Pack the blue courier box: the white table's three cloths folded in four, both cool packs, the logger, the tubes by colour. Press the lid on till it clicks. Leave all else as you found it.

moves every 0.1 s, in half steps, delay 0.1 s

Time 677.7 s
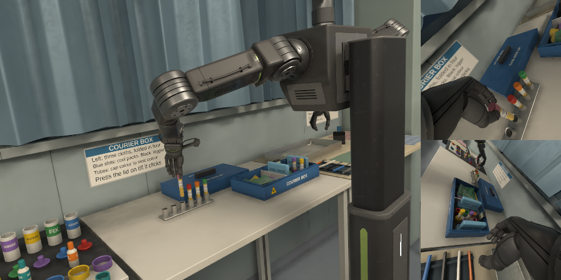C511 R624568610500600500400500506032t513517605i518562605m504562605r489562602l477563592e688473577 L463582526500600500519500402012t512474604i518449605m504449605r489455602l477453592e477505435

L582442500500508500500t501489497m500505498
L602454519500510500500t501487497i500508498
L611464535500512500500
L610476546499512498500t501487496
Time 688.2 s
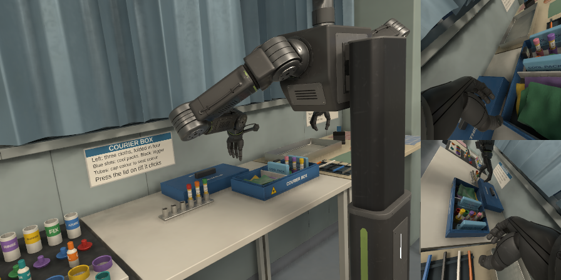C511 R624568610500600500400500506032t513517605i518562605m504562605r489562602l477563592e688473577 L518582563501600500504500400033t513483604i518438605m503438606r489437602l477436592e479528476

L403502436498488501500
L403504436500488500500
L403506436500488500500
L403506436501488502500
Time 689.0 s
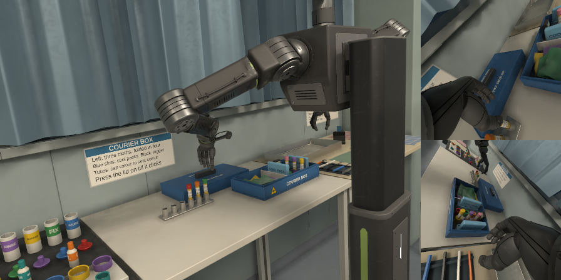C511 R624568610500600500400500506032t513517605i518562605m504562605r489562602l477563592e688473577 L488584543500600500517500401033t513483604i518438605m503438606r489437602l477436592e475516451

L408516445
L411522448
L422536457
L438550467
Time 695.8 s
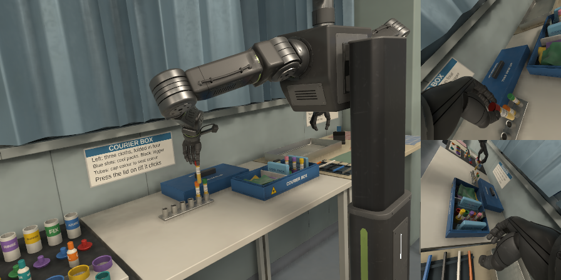C511 R624568610500600500400500506032t513517605i518562605m504562605r489562602l477563592e688473577 L483573533500600500515500401012t512474604i517449605m503451606r489455602l477454592e476506439

L607484536499510498500
L605490535500510500500m501506497
L605492535500510500500
L605494535500510500500
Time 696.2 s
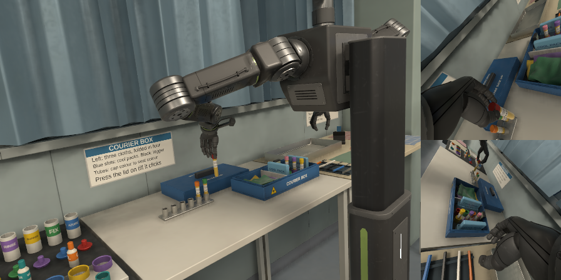C511 R624568610500600500400500506032t513517605i518562605m504562605r489562602l477563592e688473577 L500571539500600499510499400011t512474604i518450605m503451605r489455602l477454592e474511447

L603494537501510498500
L604496539501510498500e503544585
L605496541502510499500e505542593
L605496541500510500500e511544599
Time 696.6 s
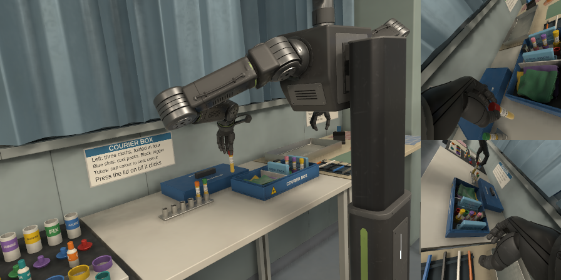C511 R624568610500600500400500506032t513517605i518562605m504562605r489562602l477563592e688473577 L516570545500600500505500400011t512474604i518450605m503451605r489455602l477454592e474518460

L605496541500510500500e519546603
L605498541500510500500e525546603
L605498541500510500500
L603498542502510499500
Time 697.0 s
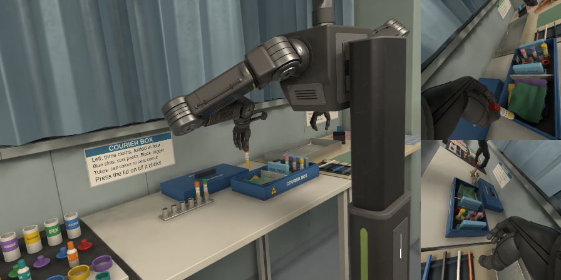C511 R624568610500600500400500506032t513517605i518562605m504562605r489562602l477563592e688473577 L532570552500600499499499400011t512474604i518450605m503451605r489455602l477454592e477525476

L603498542502510499500e542526609
L605498541502512499500e539504616
L605498541500512500500e538480624
L606498539500514500500e540466626
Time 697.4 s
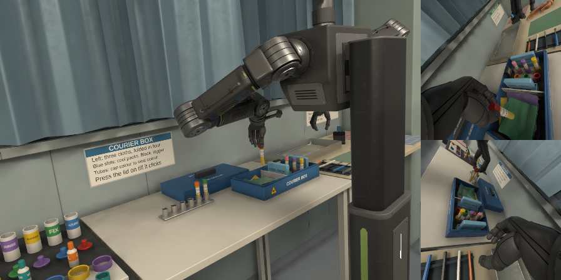C511 R624568610500600500400500506032t513517605i518562605m504562605r489562602l477563592e688473577 L548570559500600500493500400011t512474604i518450605m503451605r489455602l477454592e483528493

L606500539500514500500e547456626
L605502537500516500500e557458617
L604502539500516500500e565472604
L598504541e572492587
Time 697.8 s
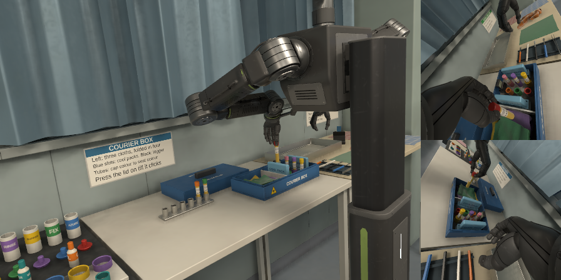C511 R624568610500600500400500506032t513517605i518562605m504562605r489562602l477563592e688473577 L565570566500600499485499401011t512474604i518450605m503451605r489455602l477454592e492522512

L593508545502510499500e577506573
L587522551e581518561
L578540551e582526548
L558560541e568542523
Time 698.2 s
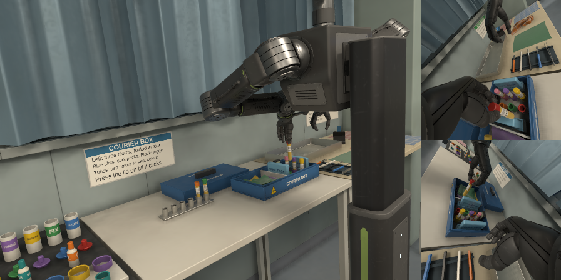C511 R624568610500600500400500506032t513517605i518562605m504562605r489562602l477563592e688473577 L579573574499600499481499402011t512474604i518450605m503451605r489455602l477454592e504524523

L537570524t503486496e549552502
L517570509
L504560501
L499538498
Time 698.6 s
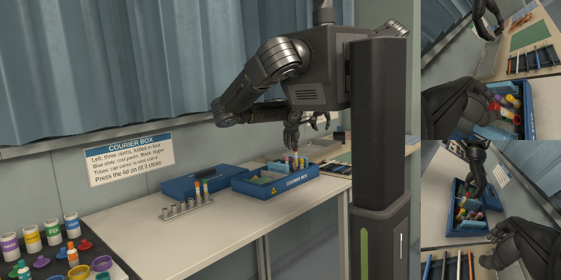C511 R624569610500600500400500506032t513517605i518562605m504562605r489562602l477563592e688473577 L583584577500600500481500402011t514474604i518449605m504451605r489455602l477454592e510531523

L499520498t500491497i499506498m500504498
hold
hold
Lm500504499
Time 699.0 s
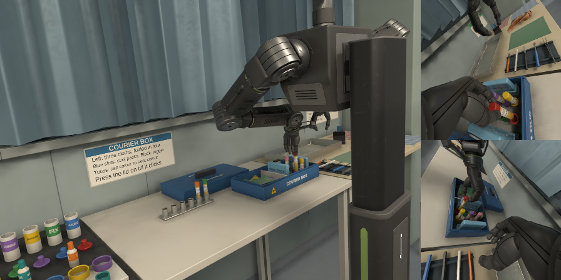C511 R624569610500600500400500506032t513517605i518562605m504562605r489562602l477563592e688473577 L583587578500600500481500402012t513475604i518449605m503451605r489455602l477454592e511532522

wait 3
L499498496
hold
hold
L499498496
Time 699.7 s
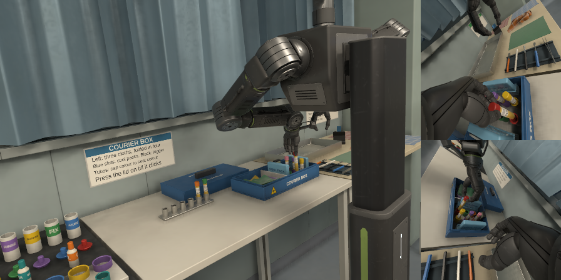C511 R624568610500600500400500506032t513517605i518562605m504562605r489562602l477563592e688473577 L583587577500600500481500402012t513474604i518449605m503451606r489455602l477454592e510532522

L496500495
L496502493499500498500
L494506494
L496508495
L496508495
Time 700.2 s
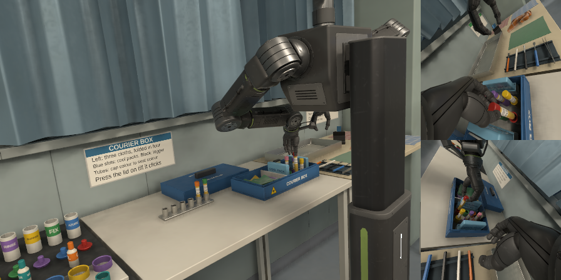C511 R624568610500600500400500506032t513517605i518562605m504562605r489562602l477563592e688473577 L583587577501600500481500402012t513474604i518449605m503451606r489455602l477454592e510533521

L499510496
L499510496
L499510498
L499512498
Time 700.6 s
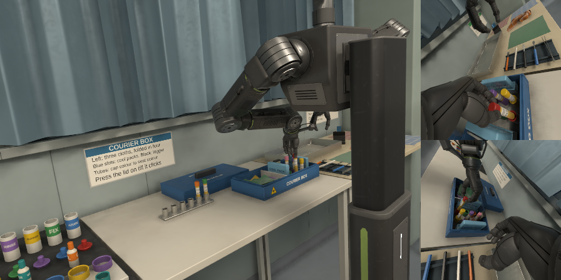C511 R624568610500600500400500506032t513517605i518562605m504562605r489562602l477563592e688473577 L582589577501600500481500402012t513474604i518449605m503451606r489455602l477454592e510533521

L499512498
L499512498
L501512496
L501512496t499490498i499505499
